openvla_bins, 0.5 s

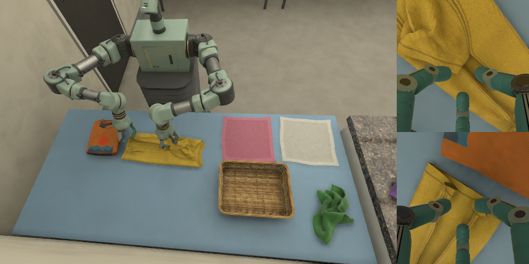R -383 31 1128, -1 73 69, 16 -68 72, 34, tips 0 -25 146, 22 13 147, -22 12 147. L -155 48 1088, 4 53 85, -38 80 -48, 35, tips 0 25 147, 22 -12 146, -22 -13 147. Base. Camera 1835, -7 -49 -87

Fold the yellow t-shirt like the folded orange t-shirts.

127 108 149 166 150 139 61 128 128 128 128 128 128 128 128 128 56 151 122 118 139 166 62 128 128 128 128 128 128 128 128 128 128 128 128
